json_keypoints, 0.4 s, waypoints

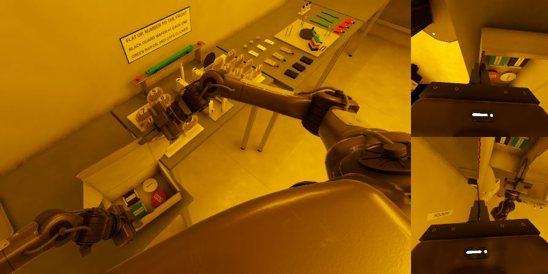R 499 -20 281, 1 91 -41, -93 -15 -34, 2. L 341 105 66, 6 -34 -94, 99 16 1, 3. Base. Camera 116 -33 797, 49 -26 -83, -47 -88 0
{"right": {"points": [497.9, -128.9, 330.3, 508.7, -18.1, 284.4, 488.4, -21.3, 277.0]}, "left": {"points": [333.6, 145.1, 178.3, 352.0, 106.5, 65.6, 329.7, 102.8, 65.5]}, "base": [0.0, 0.0, 0.000]}

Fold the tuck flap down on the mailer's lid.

{"right": {"points": [446.9, -138.2, 285.0, 479.7, -23.8, 266.8, 469.6, -25.4, 249.7]}, "left": {"points": [332.2, 144.9, 171.1, 349.0, 106.2, 58.3, 329.3, 103.0, 58.2]}, "base": [0.1, 0.0, 0.000]}
